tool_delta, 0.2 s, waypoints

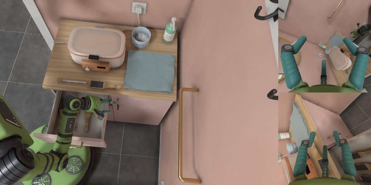R -89 1104 371, 70 69 19, -14 40 -91, 56. L -419 574 559, 94 28 -21, -31 38 -87, 102. Camera 1396, 6 92 38, 100 -7 0

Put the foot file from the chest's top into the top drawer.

R488456498488495507499 L500500500500500500500
